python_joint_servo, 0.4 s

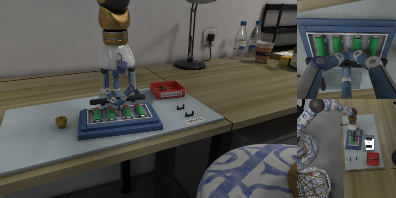R joints 8 36 15 100 -13 45 -22, 540 23 88, 1 -1 -100, 82 57 0, 9, tips 0 -5 146, 5 4 147, -22 13 146. Torso joints 520. Base. Camera 92 300 326, 69 -59 -41, -64 -76 1
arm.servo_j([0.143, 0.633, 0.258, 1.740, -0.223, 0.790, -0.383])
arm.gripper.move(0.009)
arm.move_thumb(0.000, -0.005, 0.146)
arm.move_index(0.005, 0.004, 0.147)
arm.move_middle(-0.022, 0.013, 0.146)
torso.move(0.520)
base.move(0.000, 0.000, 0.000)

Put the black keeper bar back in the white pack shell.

arm.servo_j([0.139, 0.645, 0.254, 1.745, -0.228, 0.773, -0.379])
arm.gripper.move(0.000)
arm.move_thumb(0.000, 0.005, 0.140)
arm.move_index(-0.009, -0.005, 0.137)
arm.move_middle(-0.010, 0.006, 0.141)
